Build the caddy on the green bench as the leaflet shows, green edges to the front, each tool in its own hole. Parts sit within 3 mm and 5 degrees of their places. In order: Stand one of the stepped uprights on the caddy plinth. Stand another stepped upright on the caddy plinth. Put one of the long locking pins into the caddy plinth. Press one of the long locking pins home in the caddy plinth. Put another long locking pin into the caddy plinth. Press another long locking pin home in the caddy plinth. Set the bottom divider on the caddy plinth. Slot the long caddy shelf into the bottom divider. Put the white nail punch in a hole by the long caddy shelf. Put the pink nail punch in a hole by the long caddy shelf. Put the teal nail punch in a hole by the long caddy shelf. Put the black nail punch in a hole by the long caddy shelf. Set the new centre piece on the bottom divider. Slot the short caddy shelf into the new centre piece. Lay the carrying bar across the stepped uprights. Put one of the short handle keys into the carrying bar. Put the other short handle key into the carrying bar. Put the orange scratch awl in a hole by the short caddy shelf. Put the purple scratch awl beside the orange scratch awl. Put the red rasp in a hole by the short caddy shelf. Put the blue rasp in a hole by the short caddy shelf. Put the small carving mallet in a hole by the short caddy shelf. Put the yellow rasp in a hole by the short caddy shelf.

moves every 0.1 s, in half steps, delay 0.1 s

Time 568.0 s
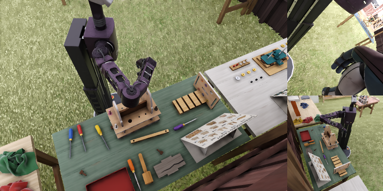C561 R501748440509599511449495586038t512514604i518564605m504564605r489565602l477567592e484694359

B552542450
B554543448
B553542449
B551540451
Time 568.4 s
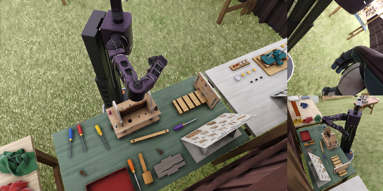C561 R519748445510599509462495592038t512514604i518564605m504564605r489565602l477567592e492694367

B547538454
B543535458
B538531463
B530525470
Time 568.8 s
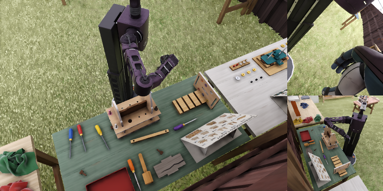C561 R537748447511599508474495597038t512514604i518564605m504564605r489565602l477567592e499694373

B523520477
B516514484
B508507492
B503504495
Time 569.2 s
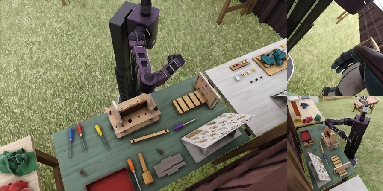C561 R546748447512599507481495598038t512514604i518564605m504564605r489565602l477567592e502694375

B504509493
B507518485
B511528477
B515537470
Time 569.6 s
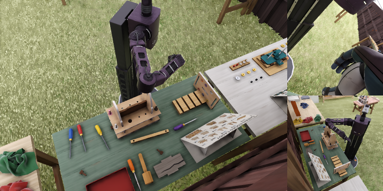C561 R547748448512599507484495599038t512514604i518564605m504564605r489565602l477567592e503694380

B518545465
B521551459
B523556455
B525559452
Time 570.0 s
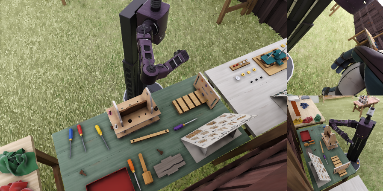C561 R558748458513599505495495600038t512514604i518564605m504564605r489565602l477567592e506694395

B527562449
B527563449
B526563449
B526561450
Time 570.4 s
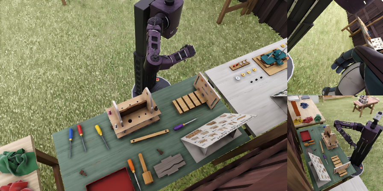C561 R576748467514599503512495599038t512514604i518564605m504564605r489565602l477567592e513694413

B524556454
B522552457
B519547461
B516540468
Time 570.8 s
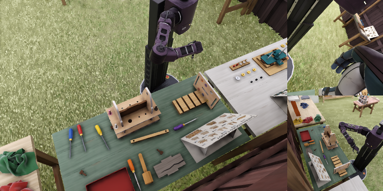C561 R591748472514599501525495597038t512514604i518564605m504564605r489565602l477567592e520694427

B513532475
B509523482
B505513489
hold
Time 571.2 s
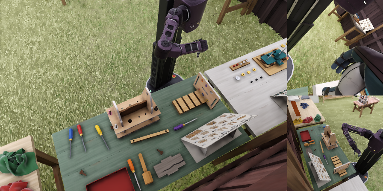C561 R598748474514599501530495595038t512514604i518564605m504564605r489565602l477567592e525694433

hold
R497500501
hold
hold
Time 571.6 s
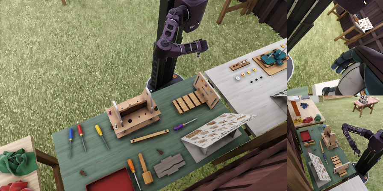C561 R597748474514599501531495595038t512514604i518564605m504564605r489565602l477567592e525694433

hold
hold
hold
R510522516501500494500
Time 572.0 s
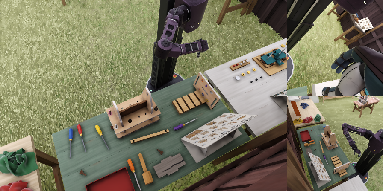C561 R598748474514599501531495595038t512514604i518564605m504564605r489565602l477567592e525694433

R522548531500500487500
R535572542498500481500
R538584544496504476500
R539592542492508471500
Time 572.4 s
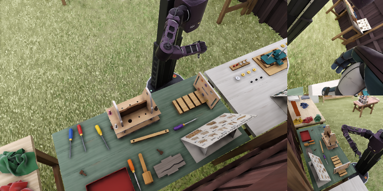C561 R604761481525597500531492595038t512514604i518564605m504564605r490565602l477567592e531701431

R535594538489510468500
R530588530485514468500
R523580521482518469500
R520570510480522472500
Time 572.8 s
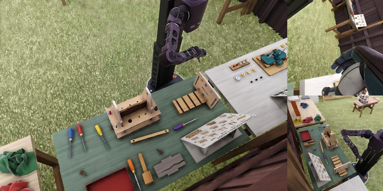C561 R610778486544589488538494592038t512514604i518564605m504564605r490565602l477567592e532720434

R514564498479524474500
R509554491476524477500e440594571
R504548487475524479500e430594590
R500540487478522482500e424594612
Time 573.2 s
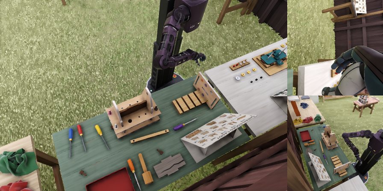C561 R613788485553580471549499587038t512514604i518564605m504564605r490565602l477567592e522739447

R496534485479522485500e426588631
R492530480478522487500e431580651
R488530474475524487500e442572674
R484532470472528488500e457558689
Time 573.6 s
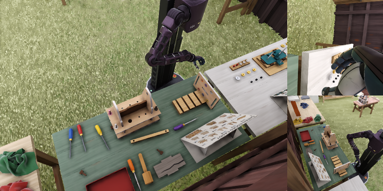C561 R612794481555569453561505579038t512514604i518564605m504565605r490565602l477567592e510755475

R479532467471530490500e475542689
R476530468470530492500e494526674
R474528467470528494500e509514652
R476524468470526494500e517506627
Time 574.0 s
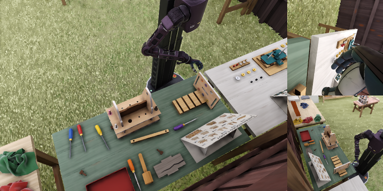C561 R608800474549554432575512564038t512514604i518564605m504565605r490565602l477567592e508762508

R480520472473522496500e520502595
R486514479481516497500e517500564
R492508489489510499500e512500535
hold
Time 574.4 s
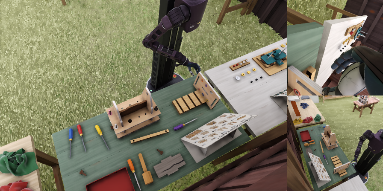C561 R604803469541541419583519552038t512514604i518564605m504565605r490565602l477567592e511762521

hold
hold
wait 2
R504502497
hold
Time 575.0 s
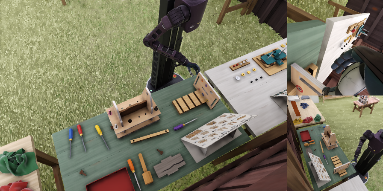C561 R604803469540540418584520551038t512514604i518564605m504565605r490565602l477567592e511762522

hold
hold
R506504483499502502500
R512510468e521514490
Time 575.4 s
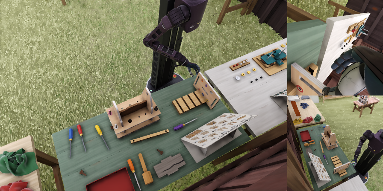C561 R604803468540541418584520551038t512514604i518564605m504565605r490565602l477567592e512762521

R518516455500502500500e530520484
R521520453500502500500
R524522452
R523522453e531520469
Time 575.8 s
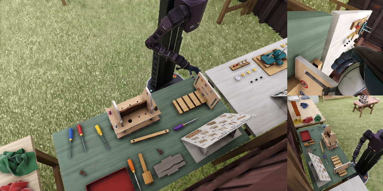C561 R607806459539540417585520549038t512514604i518564605m504565605r490565602l477567592e518767516

R521522457e533518474
R521518463e530514479
R513512478
hold
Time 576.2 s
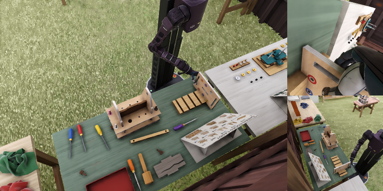C561 R611810451539540417585520549038t512514604i518564605m504565605r490565602l477567592e523769512

hold
hold
Rt500505500i500495500m500495500r500495500l500496500
hold
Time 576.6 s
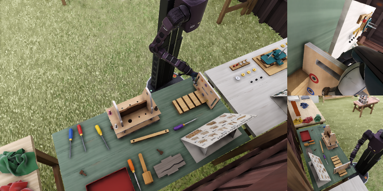C561 R611811451539540417585520549038t512514604i518564605m504564605r490565602l477566592e523769511

Rt500505500i500495500m500495500r500495500l500496500
Rt500504500i500495500m500495500r500495500l500496500
Rt500504500i500495500m500495500r500495500l500495500
Rt500504500i500495500m500495500r500495500l500495500
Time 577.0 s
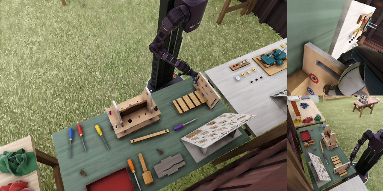C561 R611811451538540417585520549025t513520604i518557605m504557605r490558602l477561592e523769512

Rt500504500i500495500m500495500r500495500l500495500
Rt500504500i500495500m500495500r500495500l500495500
Rt500504500i500495500m500495500r500495500l500495500
Rt500505500i500495500m500495500r500495500l500494500
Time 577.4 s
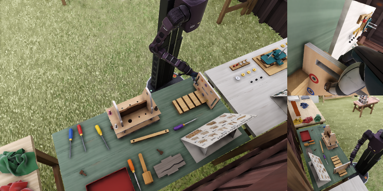C561 R611811451538540417585520549014t513524605i518551605m504551606r490552602l477554592e523769512

Rt500505500i500495500m500495500r500495500l500494500
Rt500500499i500500499m500494500r500495500l500494500
Rt500500499i500500499m500494499r500495500l500494500
Rt501517495i499491497m500497498r500495500l500495500
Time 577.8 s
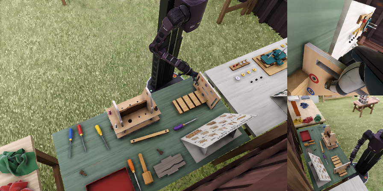C561 R611811451538540417585520549010t513524605i518549605m504545606r489545602l477546592e523769512

Rt503531487i499483494m500495496r500496500
Rt505539479i498479490m500492494
Rt504537480m500490494r501494497
Ri496478489r502492496l500499500
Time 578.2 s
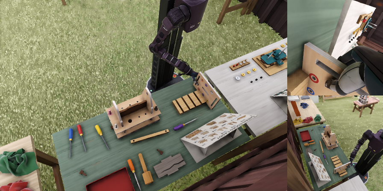C561 R611810451539540417585520549006t514528604i520548606m503546605r489543603l477543592e523769511

hold
Rr501494497
hold
hold
R491500527
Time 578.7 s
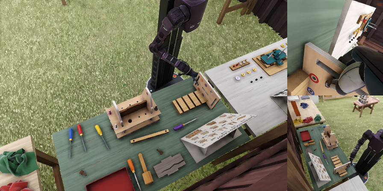C561 R611811451538540417585520549006t514528604i518548606m501545605r489542602l477542592e523769512

R479502556e482486558
R469502580
R466498586503502499500
R474480570510500503500e474470561
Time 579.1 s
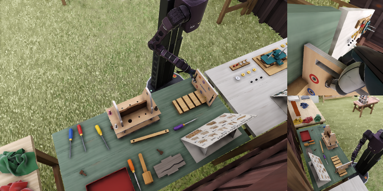C561 R606811462538541417585520549006t514528605i518547605m501545604r489542602l477542592e518765524

R484460546519500507500e491478554
R494444521525500513500e513492542
R501438507529500514500t502536480m503492496
R505436498530500513500
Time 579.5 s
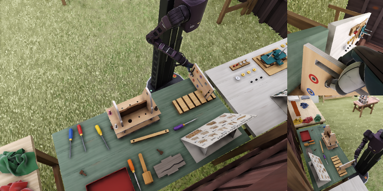C561 R602804470536554424584518552005t514528605i518547605m502545604r489542602l477542592e520763533

R506438492531500513500e531522473
R508442488531502513500e525528441
R509442482530502515500t501536480m499493497e522532415
R512442481530500515500e521530392
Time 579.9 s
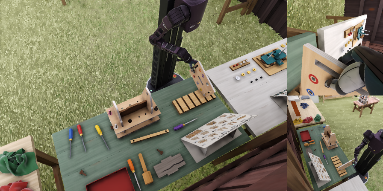C561 R603792469530572437582515555006t514528604i518547605m505545605r489542602l477542592e525768523

R514444480531500513500e497516344
R516448477531500513500i498478489m500492496r502493497e469486290
R514454471530500515500e469454272
R513460464530500515500e490438301
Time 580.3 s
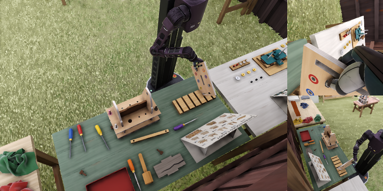C561 R605782466522586453581511558006t514528604i518548606m503545605r490543603l477542592e522767487

R517462462530500515500e510434342
R521464459531500513500e522436375
R521464457531500513500e527438397
R522466455531500513500e531442415
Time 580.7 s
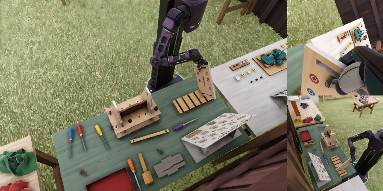C561 R608776459513595473580507560006t514528604i517548606m502545605r490542603l477542592e526754460

R522470455530500515500e534446428
R523474453530500515500e536448437
R523476453531500513500e535448444
R522480455530500513500t500535481i499477488m502491496e534448450
